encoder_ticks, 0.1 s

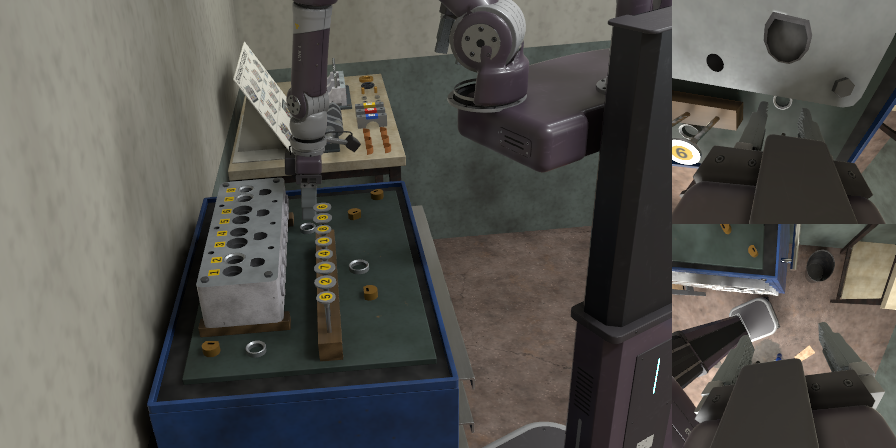R joints -24 11 24 105 23 33 -74, 395 13 282, 5 26 -97, 98 -20 0, 94. L joints 39 36 41 94 -26 5 50, 330 416 64, 4 8 -100, 89 -45 0, 45. Torso joints 957. Base. Camera -854 950 736, 78 -39 -48, -48 -87 -8
1776,2177,2325,3241,2314,2419,1209,94,2488,2462,2513,3114,1753,2105,2616,45,957,0,0,2048

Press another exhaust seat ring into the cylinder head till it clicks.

1776,2178,2325,3240,2314,2419,1209,94,2489,2467,2566,3061,1724,2099,2645,45,957,0,0,2048
